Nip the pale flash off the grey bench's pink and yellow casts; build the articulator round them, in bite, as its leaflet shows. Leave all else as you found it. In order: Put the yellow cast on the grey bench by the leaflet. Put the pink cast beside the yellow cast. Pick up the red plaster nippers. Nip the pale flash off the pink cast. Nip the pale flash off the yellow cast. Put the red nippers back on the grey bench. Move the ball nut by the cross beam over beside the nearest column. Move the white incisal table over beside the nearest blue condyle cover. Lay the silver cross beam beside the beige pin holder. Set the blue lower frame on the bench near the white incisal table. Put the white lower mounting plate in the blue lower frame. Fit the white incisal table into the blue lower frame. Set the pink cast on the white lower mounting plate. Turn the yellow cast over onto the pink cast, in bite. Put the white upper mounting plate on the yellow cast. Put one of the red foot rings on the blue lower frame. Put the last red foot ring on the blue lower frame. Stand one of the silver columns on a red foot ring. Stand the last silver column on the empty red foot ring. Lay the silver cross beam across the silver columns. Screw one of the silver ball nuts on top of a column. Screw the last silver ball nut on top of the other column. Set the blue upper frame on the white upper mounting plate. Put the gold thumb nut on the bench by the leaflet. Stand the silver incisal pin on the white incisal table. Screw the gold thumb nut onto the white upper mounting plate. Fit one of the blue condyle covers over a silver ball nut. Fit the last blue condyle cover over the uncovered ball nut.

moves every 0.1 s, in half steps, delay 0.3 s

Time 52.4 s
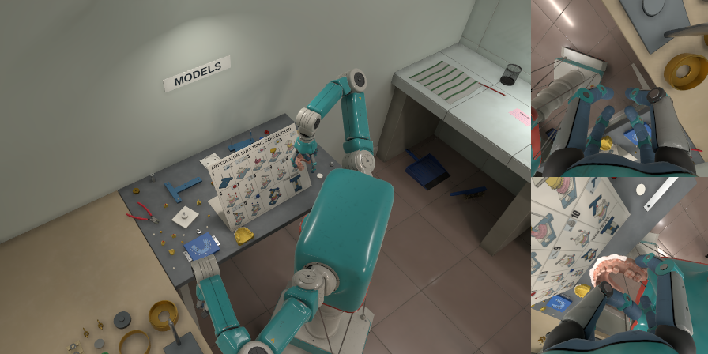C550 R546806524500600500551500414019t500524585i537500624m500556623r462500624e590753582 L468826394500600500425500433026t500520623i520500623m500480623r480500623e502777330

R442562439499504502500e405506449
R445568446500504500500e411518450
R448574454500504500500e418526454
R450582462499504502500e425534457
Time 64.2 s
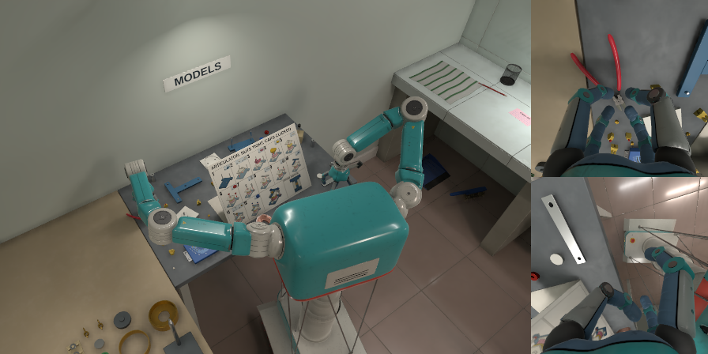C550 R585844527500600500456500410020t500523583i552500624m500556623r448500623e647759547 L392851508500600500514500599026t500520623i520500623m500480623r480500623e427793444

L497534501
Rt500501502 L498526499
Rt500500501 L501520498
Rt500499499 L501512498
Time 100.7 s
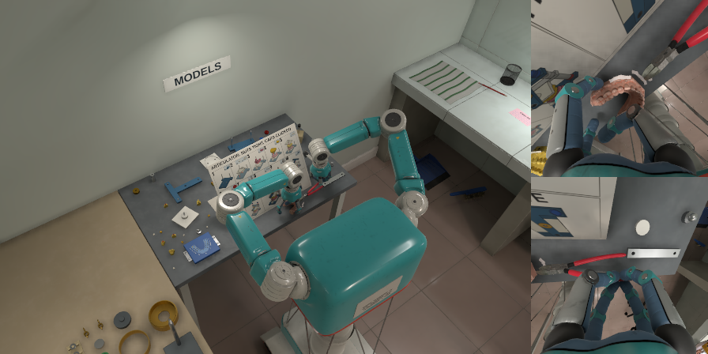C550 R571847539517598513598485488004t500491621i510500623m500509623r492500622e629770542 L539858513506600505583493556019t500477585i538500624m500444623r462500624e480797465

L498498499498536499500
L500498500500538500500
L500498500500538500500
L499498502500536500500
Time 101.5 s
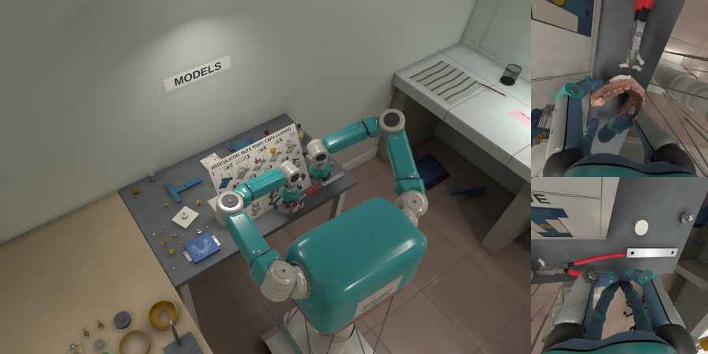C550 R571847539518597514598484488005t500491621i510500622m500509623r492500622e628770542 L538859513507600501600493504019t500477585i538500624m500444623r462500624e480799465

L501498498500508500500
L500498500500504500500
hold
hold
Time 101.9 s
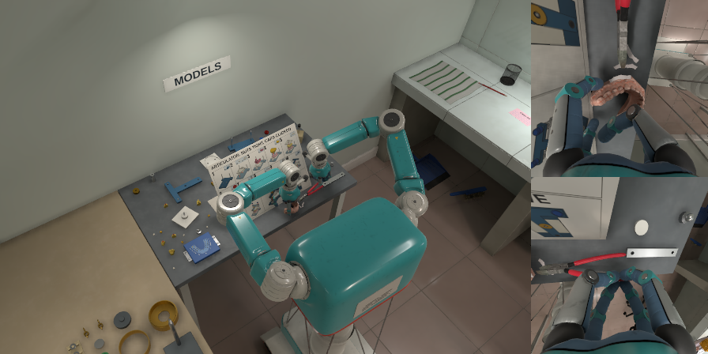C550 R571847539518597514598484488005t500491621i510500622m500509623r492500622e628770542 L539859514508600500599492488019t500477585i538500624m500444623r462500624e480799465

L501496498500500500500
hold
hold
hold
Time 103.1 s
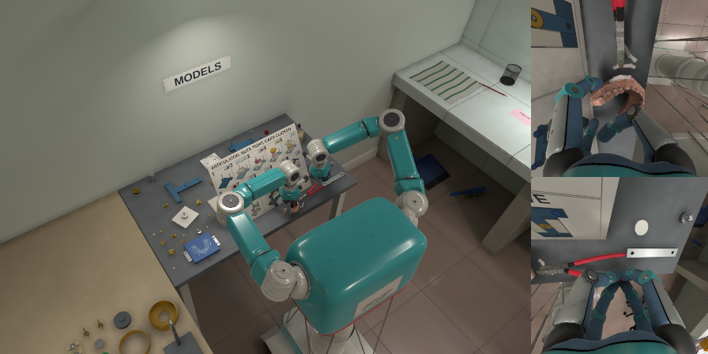C550 R571847539518597514598484488005t500491621i510500622m500509623r492500622e628770542 L539859514508600499599492486019t500477585i538500624m500444623r462500624e480799465

L509498505
L507496504
hold
hold
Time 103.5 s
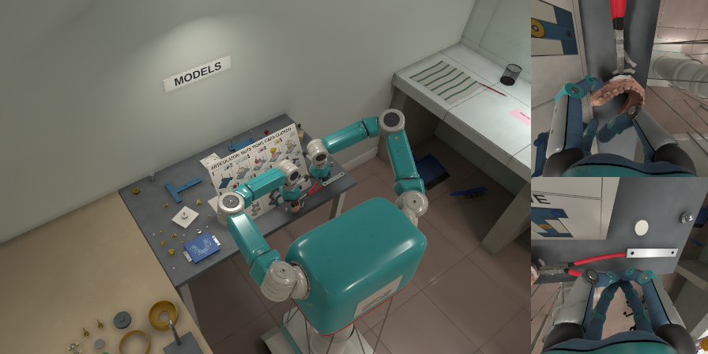C550 R571847539518597514598484488005t500491621i510500622m500509623r492500622e628770542 L540859515511599499598488485019t500477585i538500624m500444623r462500624e481800466

hold
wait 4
R504502500495498504500e512500502
R507508504492498511500e527506505
R509512505488498514500e535512507 L503496499
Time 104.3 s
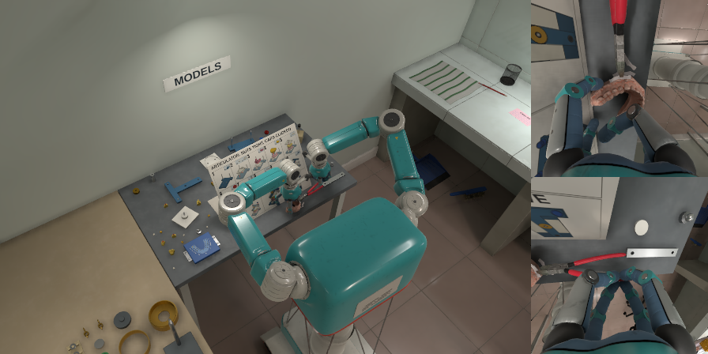C550 R571847539518597514598484488005t500491621i510500622m500509623r492500622e628770542 L541859515511599499598489485019t500477585i538500624m500444623r462500624e482800466

R507514504488498514500
R504514505488498514500
R505514503488498514500 L501494498
R504512502
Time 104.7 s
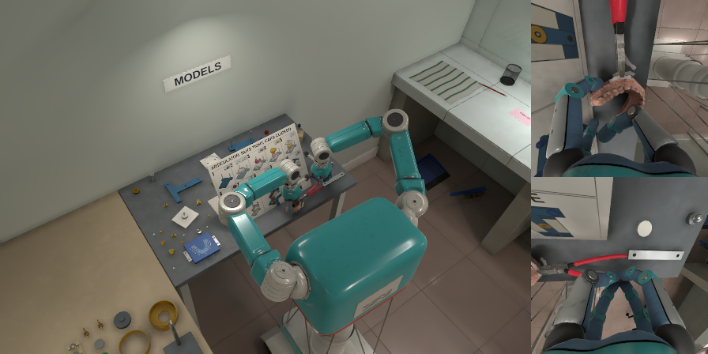C550 R571849539511599508599489490004t500491621i510500622m500509623r492500622e633771543 L541859515511599499598489485019t500477585i538500624m500444623r462500624e482800466

R503508499
R501508498500500500500
R503512499
R503514499
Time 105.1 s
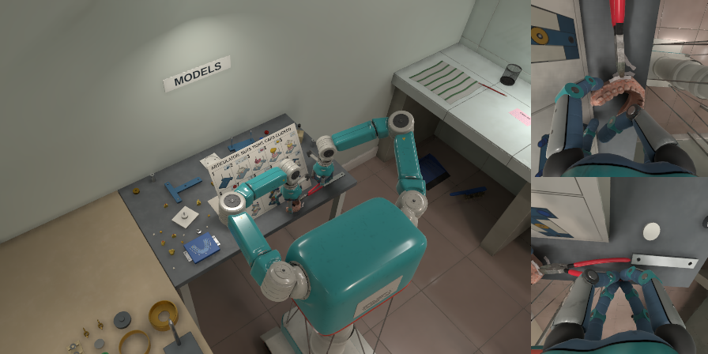C550 R572852540502600501600498491004t500491621i510500622m500509623r492500622e639774544 L541859515511599499598489485019t500477585i538500624m500444623r462500624e482800466

R501516498
hold
hold
hold
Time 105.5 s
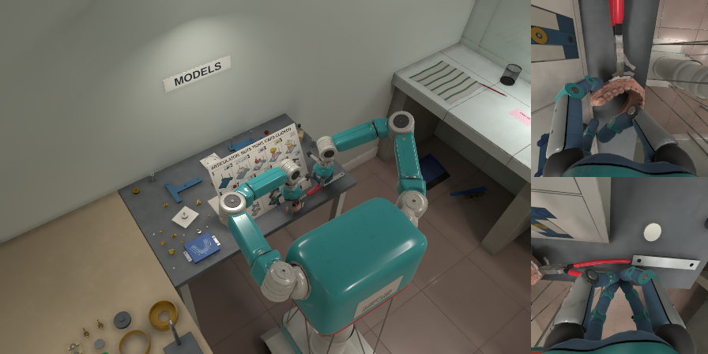C550 R572853540502600501600498492004t500491621i510500622m500509623r492500622e639775545 L541859515511599499598489485019t500477585i538500624m500444623r462500624e482800466

hold
hold
L499498502
hold
hold
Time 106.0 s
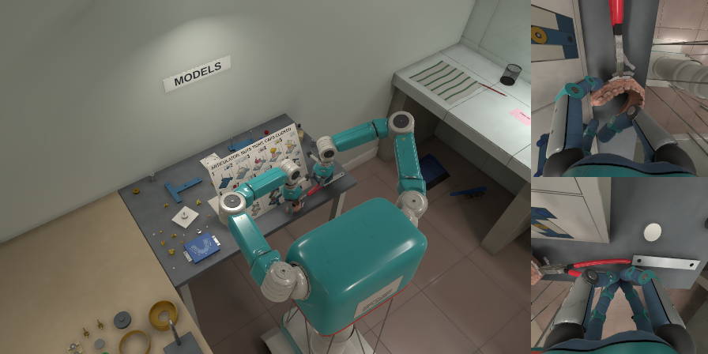C550 R572853540502600501600498492004t500491621i510500622m500509622r492500622e639775545 L541859515511599499598489485019t500477585i538500624m500444623r462500624e482800466

hold
R503508499
R503502499
R503498499 L502496501
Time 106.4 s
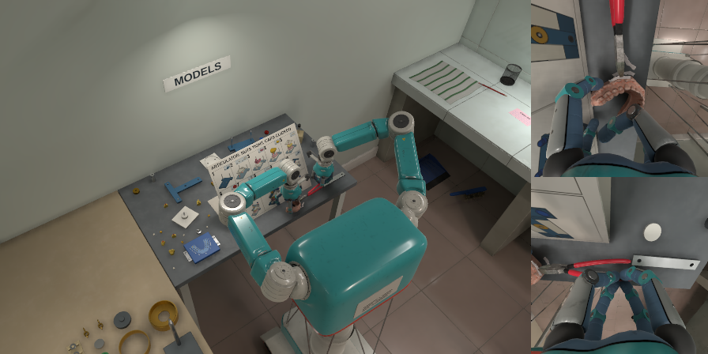C550 R572853540502600501600498491004t500491621i510500622m500509622r492500622e639775545 L541859515511599499598489485019t500477585i538500624m500444623r462500624e482800466

R501492498
R500486496506502494500
R497484494511502488500
R495482493513502484500 L496498495
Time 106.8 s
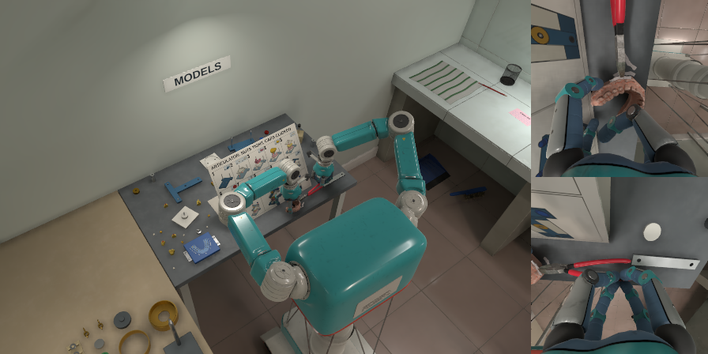C550 R572853540502600501600498491004t500491621i510500622m500509623r492500622e639775545 L541859516511599499598489485019t500477585i538500625m500444623r462500624e482800466

R495482493510502485500 L492498493
R497482494509502487500 L490496490
R497486494511502488500 L488494489500498500500
R498490495 L491494491
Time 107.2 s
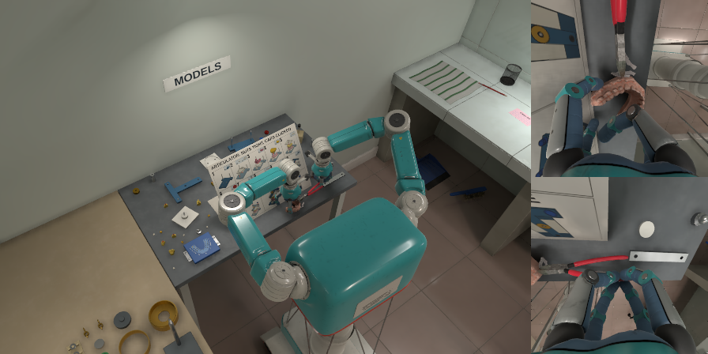C550 R571849539511599508599490489004t500491621i510500622m500509623r492500622e634772544 L540859515511599499598489485019t500477585i538500625m500444623r462500624e482800466

L496492495
L501492498
L501492498
hold
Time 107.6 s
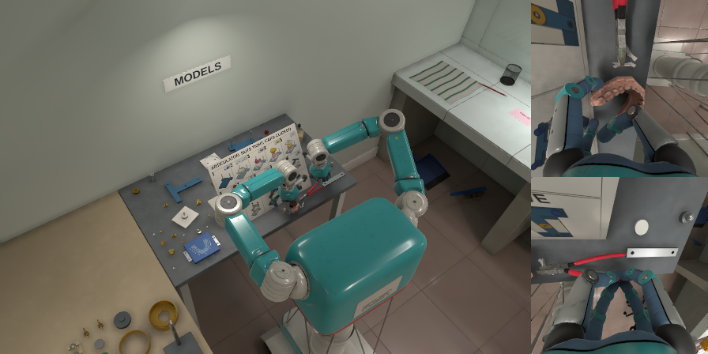C550 R571847538518597514598484488004t500491621i510500622m500509623r492500622e629770542 L538859513511599499598489486019t500477585i538500625m500444623r462500624e479800465

hold
hold
hold
hold
hold
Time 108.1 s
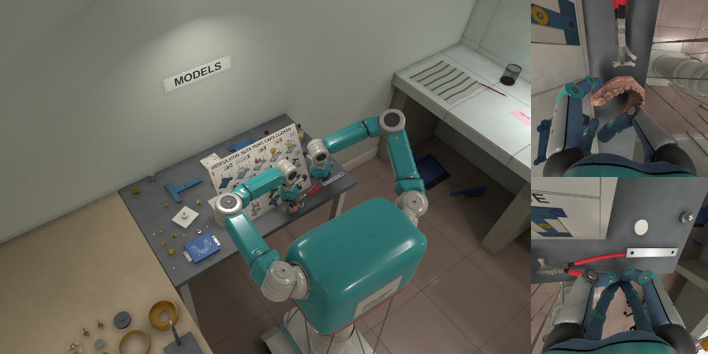C550 R571847539518597513598484488004t500491621i510500622m500509623r492500622e629770542 L538858514511599499598489486019t500477585i538500625m500444623r462500624e479799464

hold
L502498496
hold
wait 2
L497480494
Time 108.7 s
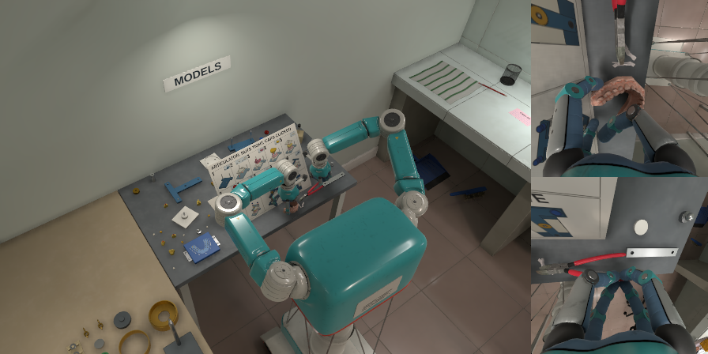C550 R571847539518597513598484488004t500491621i510500622m500509623r492500622e629770542 L538858513511599499598489486019t500477585i538500625m500444623r462500624e479799464

L490466490500496500500
L482466483499478502500
L477476479498458504500
L476484478497442505500
L476488480497430505500
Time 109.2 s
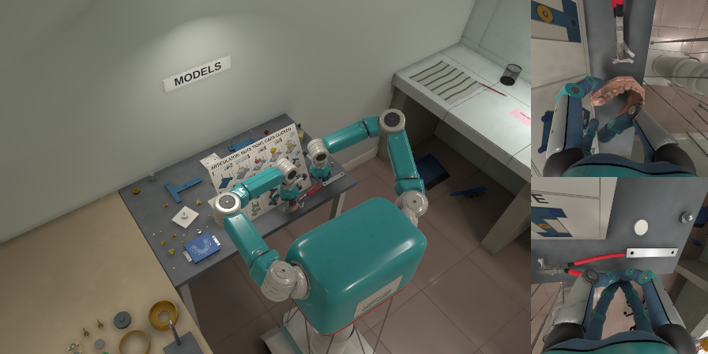C550 R571847539518597513598484488004t500491621i510500622m500509623r492500622e629770542 L537855512511599499599489487019t500477585i538500625m500444623r462500624e477798463

L478492481497426505500e482478483
L479494480497424505500
L479496480498424504500
L478498481500424504500
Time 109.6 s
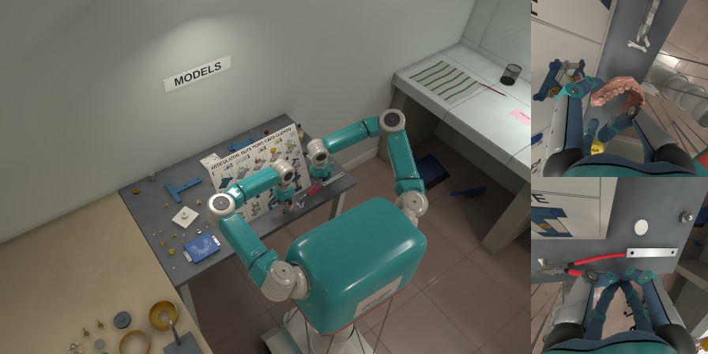C550 R571847539518597513598484488004t500491621i510500622m500509623r492500622e629770542 L532851508508600501596492528019t500477585i538500625m500444623r462500624e473794460

L476498480500424504500
L479498480501424503500
L479500480503422504500
L478502481503422504500
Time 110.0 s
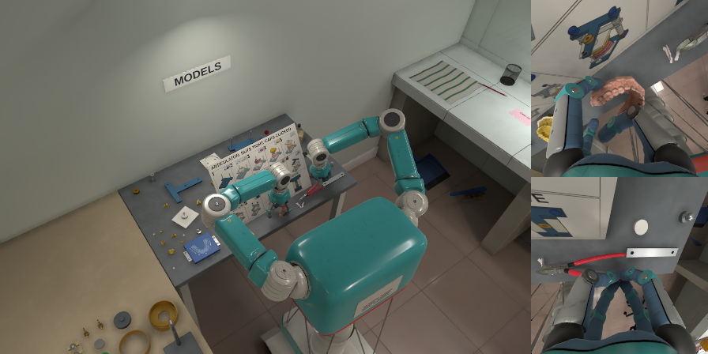C550 R571847539518597513598484488004t500491621i510500622m500509623r492500622e629769542 L527851505504600503566495575019t500477585i538500625m500444623r462500624e469790456

L478504481504424502500
L478504481506424501500
L479506480506424501500
L481510481506426501500
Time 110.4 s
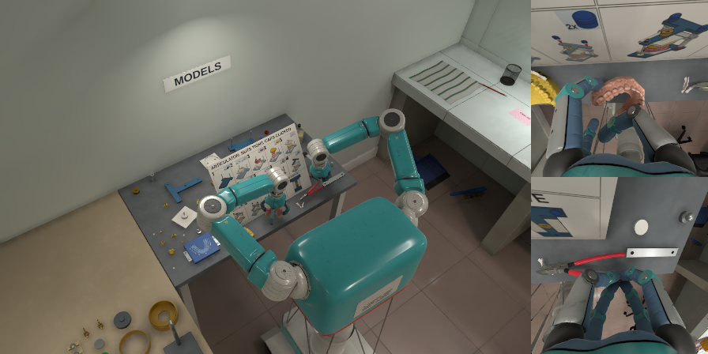C550 R571847539518597513598484488004t500491621i510500622m500509623r492500622e629769542 L522852501499600505514495599019t500477585i538500625m500444623r462500624e466789453

L482520483504442500500
L483530484504462500500e491510491
L490534490502480501500
L497530496
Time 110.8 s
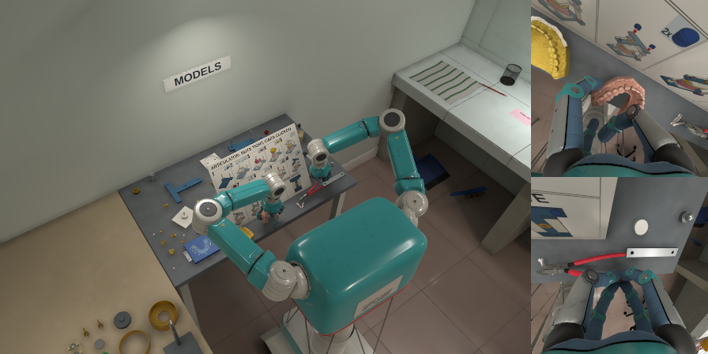C550 R571847539518597513598484488004t500491621i510500622m500509623r492500622e629769542 L517854497495600508459491591019t500477585i538500625m500444623r462500624e462788449

L501522498
L501512498
hold
hold
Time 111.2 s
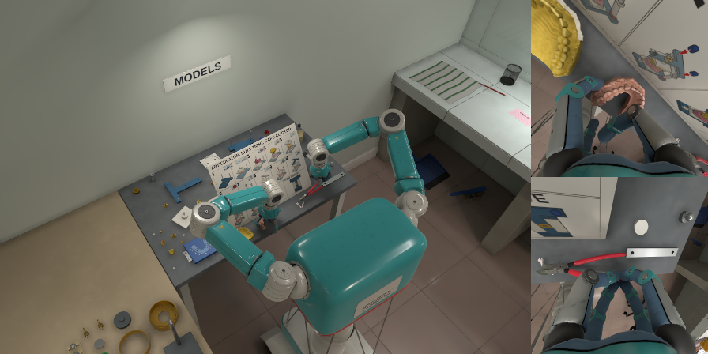C550 R571847539518597513598484488004t500491621i510500622m500509623r492500622e629770542 L514861495493599508443490582019t500477585i538500625m500444623r462500624e461791448

Li510500500r490500500
Li513500500r487500500
Li513500500r487500500
L501498498i511500499r489500499
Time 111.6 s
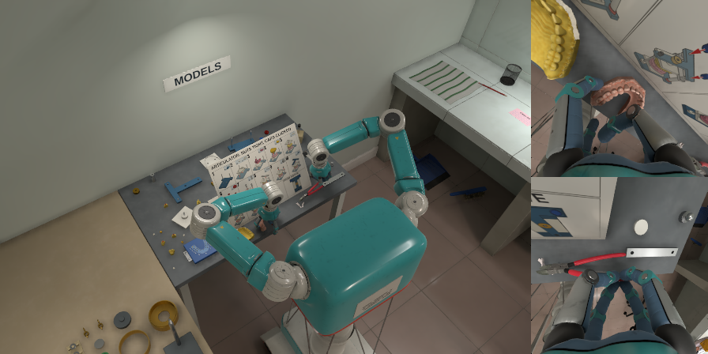C550 R571847539518597513598484488004t500491621i510500622m500509623r492500622e629770542 L514863495494599508443490582019t500477585i538500625m500444623r462500624e461793448

Li504500499r491500499
Li500500499r498500499
Lt500500498r502500499
hold
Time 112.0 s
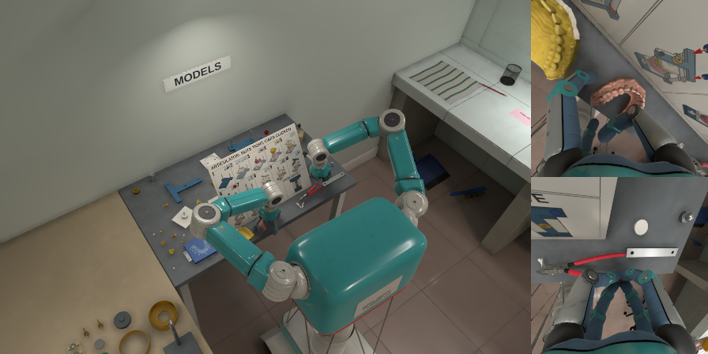C550 R571847539518597513598484488004t500491621i510500622m500509623r492500622e629770542 L514863495493599508443490582019t500477585i552500624m500444623r448500624e461793448

hold
L504478497
L503458495
L499438490
L488428480499500497500t500500501
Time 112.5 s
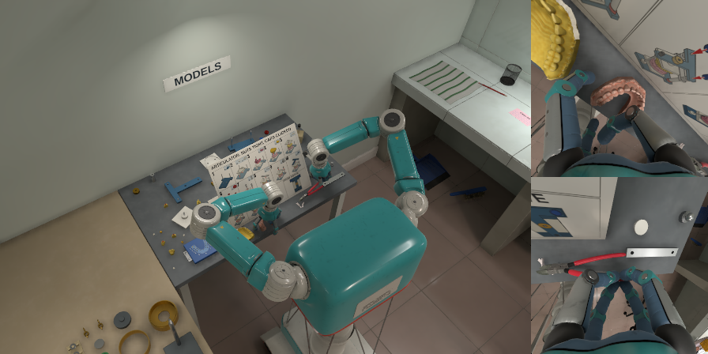C550 R571847539518597513598484488004t500491621i510500622m500509623r492500622e629770542 L514863495493599508443490582019t500477583i551500624m500444623r449500623e461793448

L464438462496500495500
L439460444492500493500
L434486442492498493500t500500498
L443500449492498493500t500501498
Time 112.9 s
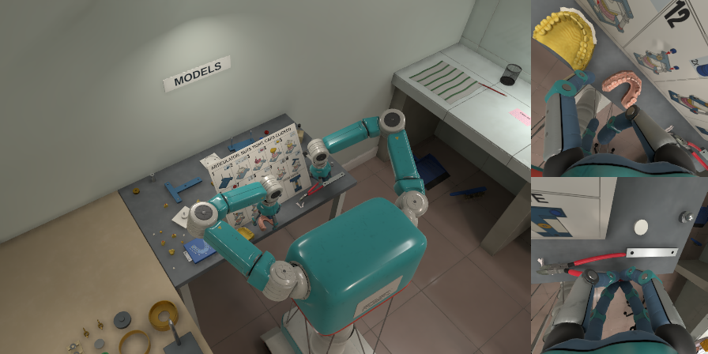C550 R571847539518598513598484488004t500491621i510500622m500509623r492500622e629770542 L512850492495600508443491582019t500477584i551500624m500444623r449500623e459786445

L458506464493500496500
L469506474e487498466
L480504482498500499500
L490502490498500499500t500500501
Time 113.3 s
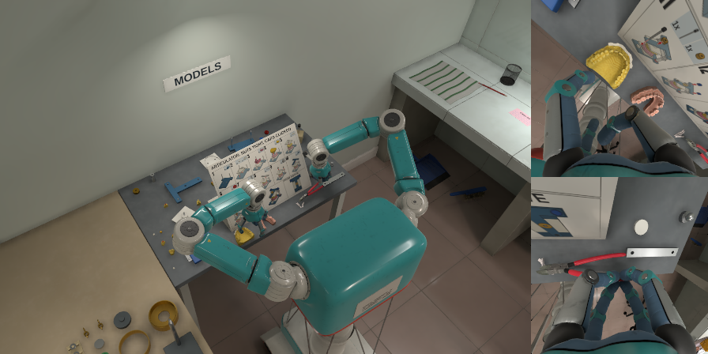C550 R571847539518597513598484488004t500491621i510500622m500509623r492500622e629770542 L499848481499600502442498581020t500477582i551500624m500444623r449500623e450784429

L497500494t500499501
Lt500499501
Lt500499501
hold
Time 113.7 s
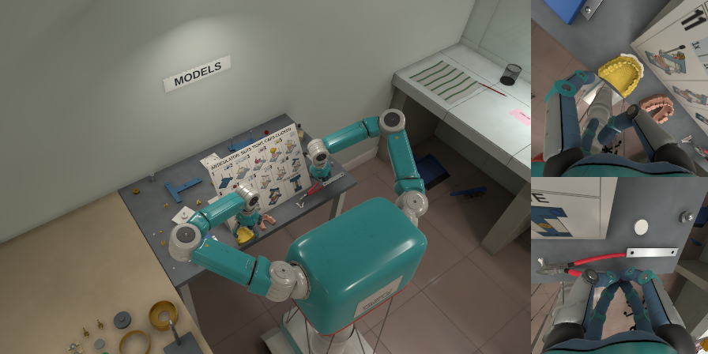C550 R571847539518597513598484488004t500491621i510500622m500509623r492500622e629769542 L495849477500600500442500582020t500478583i551500624m500444623r449500623e448784423

Lt500501499i507500499r493500500
hold
Li506500500
Lr498500500
hold
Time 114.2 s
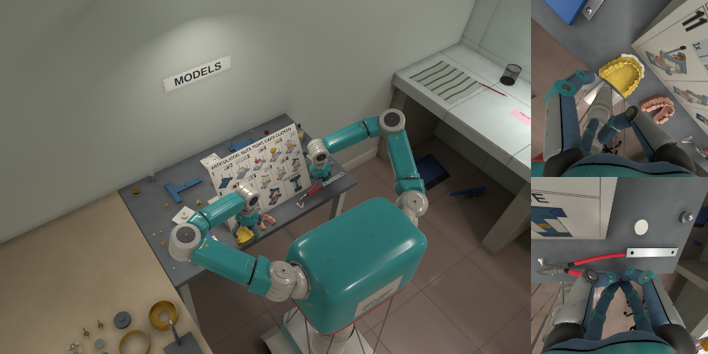C550 R571847539518597513598484488004t500491621i510500622m500509623r492500622e629769542 L495849477500600500442500582019t500477583i552500623m500444623r448500623e448784423

hold
Lt500499501
hold
Lt500499502
Lt500500501
Lt500500499
Lt500501498
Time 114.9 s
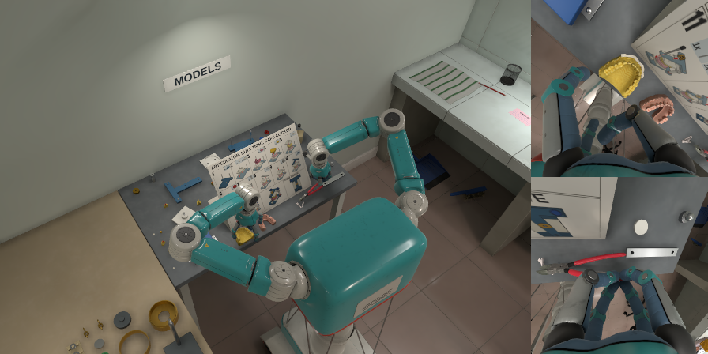C550 R571847539518597513598484488004t500491621i510500622m500509623r492500622e629769542 L495849477500600500442500582019t500477584i558500623m500444623r442500623e448784423

hold
L500500500
L496508500
L490518501t500500501
L486526504t500499501
L486532504500502500500t500499501
L490534501t500499501
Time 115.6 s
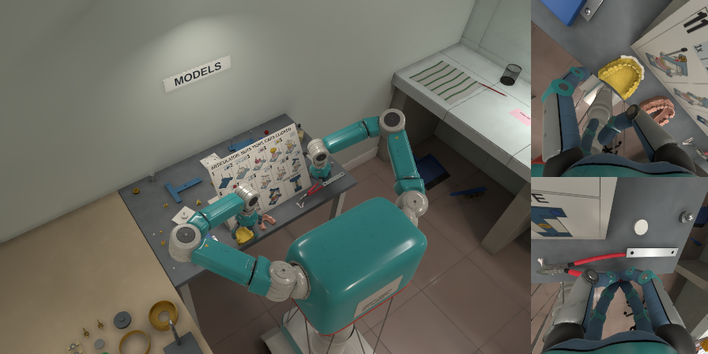C550 R571847539518597513598484488004t500491621i510500622m500509623r492500622e629769542 L494850478500600500442500582020t500478582i558500623m500444623r442500623e448785423

L493534501t500500501
L498530499t500501499
L501524498
L501516498
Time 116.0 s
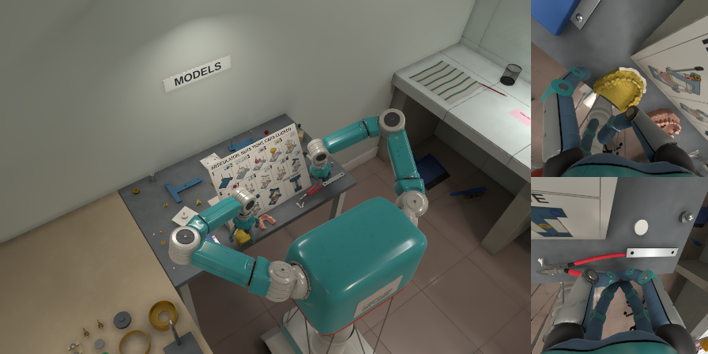C550 R571847539518597513598484488004t500491621i510500622m500509623r492500622e629769542 L492858479500600500443500582019t500477584i558500623m500444623r442500623e447789423

L500508500
L501502498
hold
L501498498t500499501
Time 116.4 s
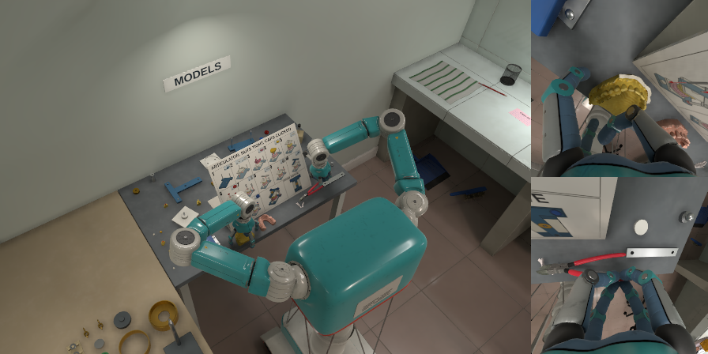C550 R571847539518597513598484488004t500491621i510500622m500509623r492500622e629769542 L491863479500600500443500582020t500478583i558500623m500444623r442500623e447792424

hold
Lt500499501i493500500r509500500
Li487500501r513500501
Lt500501499i487500501r513500501
Lt500501498i487500500r513500500
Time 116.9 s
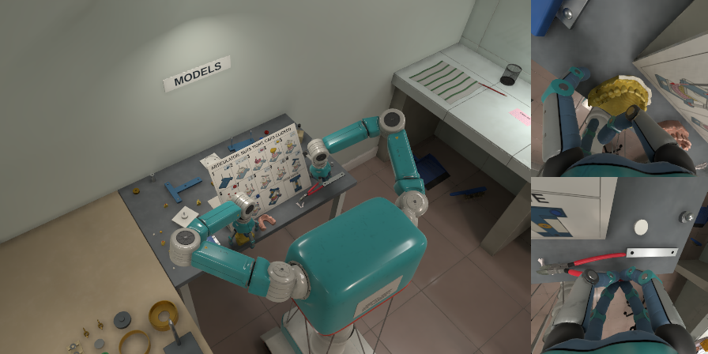C550 R571847539518597513598484488004t500491621i510500622m500509623r492500622e629769542 L491864479500600500443500582019t500477584i558500623m500444623r443500623e447793424

Li487500499r513500499
Li488500499r513500498
Li489500499r513500498
Lt500500501i488500498
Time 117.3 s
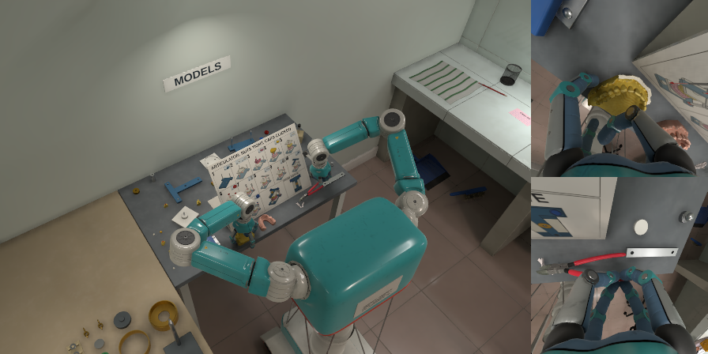C550 R571847539518597513598484488004t500491621i510500622m500509623r492500622e629769542 L491863479500600500443500582020t500477582i543500624m500444623r457500624e447793424

hold
Lt500499502
hold
Lt500499502
hold
L501494498
L501480498
L503460499
L508438502500502500500
L514424508500506500500e507460504
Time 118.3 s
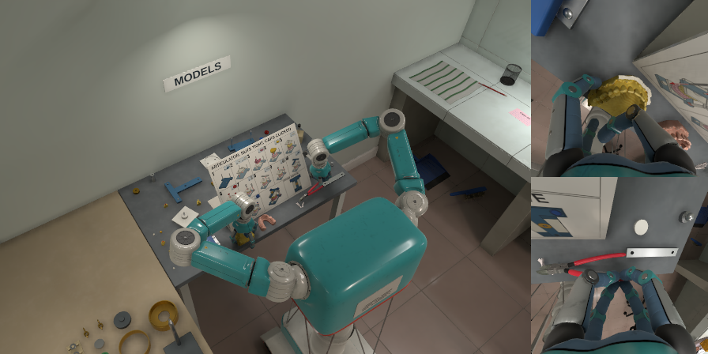C550 R571847539518597513598484488004t500491621i510500622m500509623r492500622e629769542 L491863479500600500443500582019t500476585i540500624m500444623r460500623e447793424

L527426517500518500500e513460518
L540436524500530500500
L554454531500536500500
L562470536500536500500
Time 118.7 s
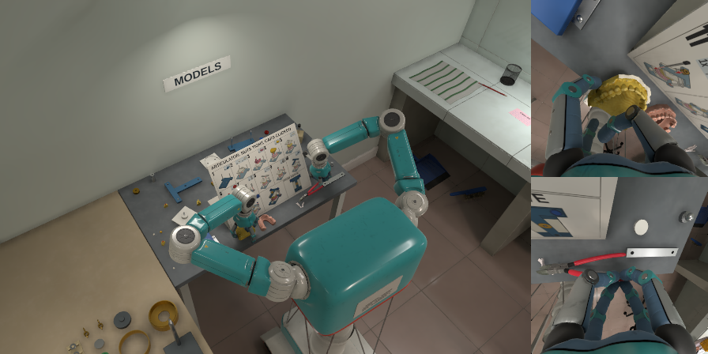C550 R571847539518597513598484488004t500491621i510500622m500509623r492500622e629770542 L493852480500600500445500583019t500476585i540500624m500444623r460500623e448787424

L568488539500536500500
L567500541500536500500
L567510541500536500500
L567518541500536500500
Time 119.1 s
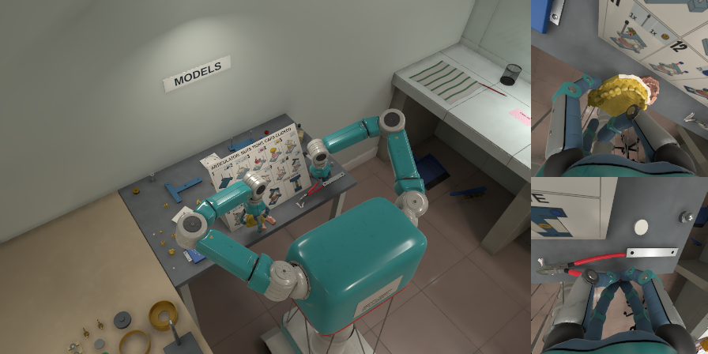C550 R571847539518597513598484488004t500491621i510500622m500509623r492500622e629770542 L503842486500600500467500594019t500476585i540500624m500444623r460500623e453782434

L563524539500536500500
L561528538503536499500
L560532537503536499500
L558534536500534500500
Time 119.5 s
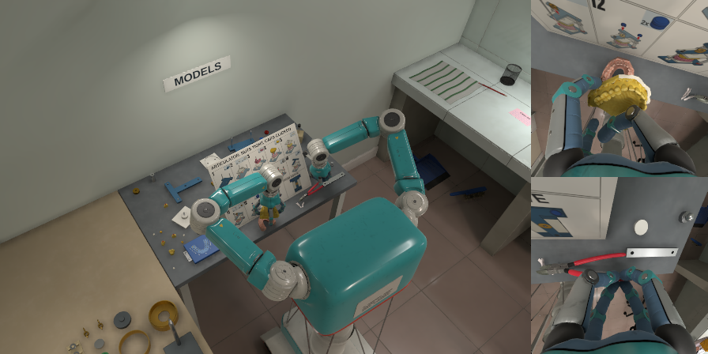C550 R571847539518597513598484488004t500491621i510500622m500509623r492500622e629770542 L518845495500600499494501600019t500476585i540500624m500444623r460500623e463785449

L553536533500526500500
L546538529500514500500
L535530523
L525518518
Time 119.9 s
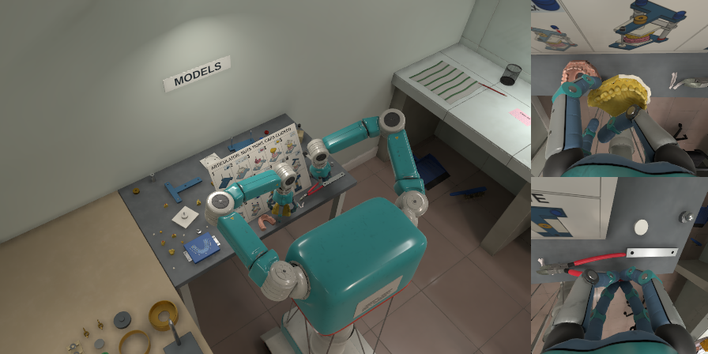C550 R571847539518597513598484488004t500491621i510500622m500509623r492500622e629770542 L531852504500600499521501598019t500476585i540500624m500444623r460500623e474790460

L515508510503500499500
L511502506
hold
L503498499
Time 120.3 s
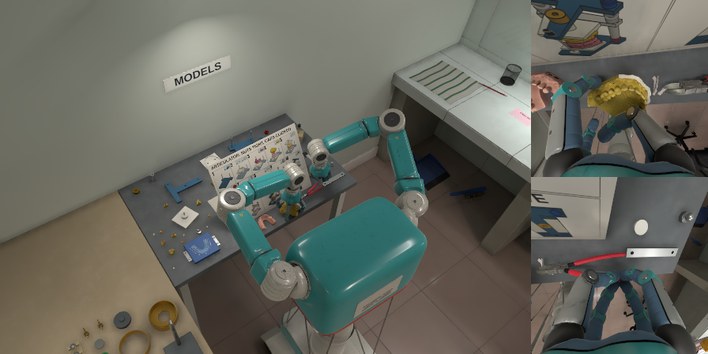C550 R571847539518597513598484488004t500491621i510500622m500509623r492500622e629770542 L539859510500600499527501596019t500476585i540500624m500444623r460500623e482795466

hold
hold
hold
L505496503502500496500
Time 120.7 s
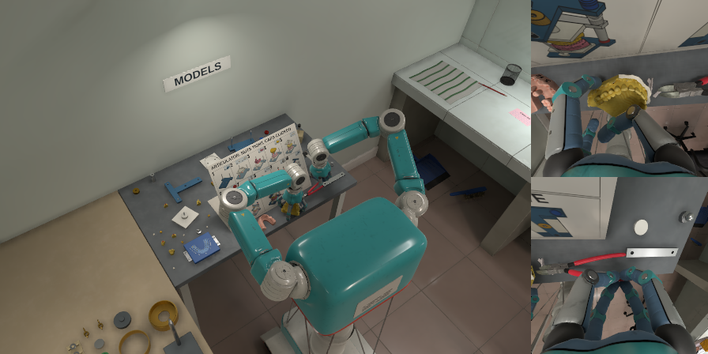C550 R571847539518597513598484488004t500491621i510500622m500509623r492500622e629770542 L540860510500600500527500596019t500476585i540500624m500444623r460500623e483796467

L508496507506500494500
L508496507
L507496504
L507496504
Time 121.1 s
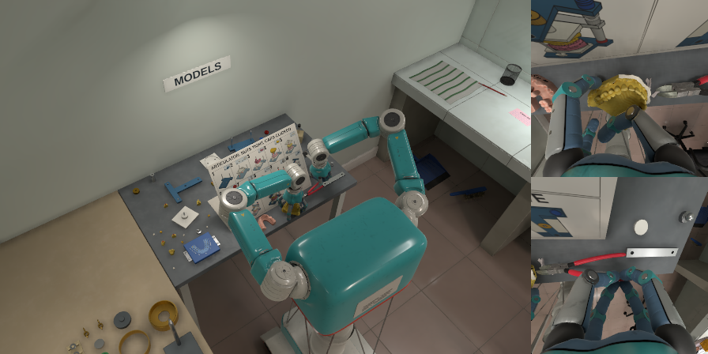C550 R571847539518597513598484488004t500491621i510500622m500509623r492500622e629770542 L541860511502600501527499596019t500476585i540500624m500444623r460500623e483796467

hold
L503496499
hold
hold
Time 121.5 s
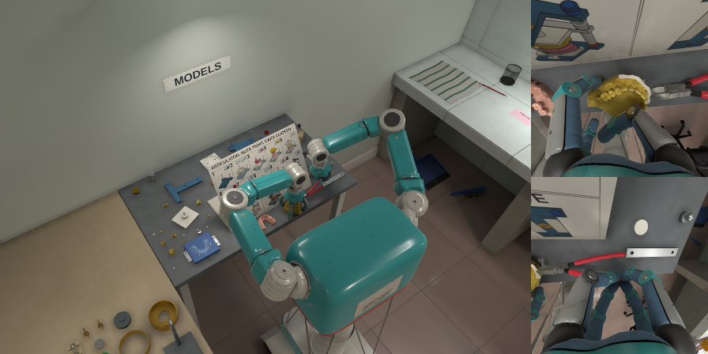C550 R571847539518597513598484488004t500491621i510500622m500509623r492500622e629770542 L542860512503600502527497596019t500476585i540500624m500444623r460500623e483797467

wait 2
R502502501495498504500m500463461
R505508503493498510500
R507510504491498513500e531508505 L501494498
R507512504488498514500
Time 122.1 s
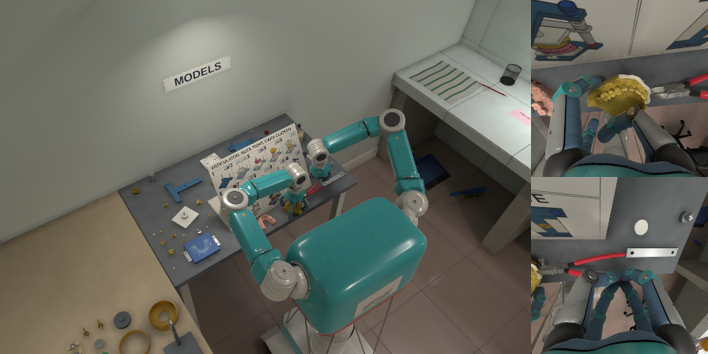C550 R571847539517598513598484488004t500491621i510500622m500509623r492500622e629770542 L542860512503600502527497596019t500476585i540500624m500444623r460500623e484796467

R504514505488498514500
R504514505489498512500
R504510502493500508500
R503508499 L501494498
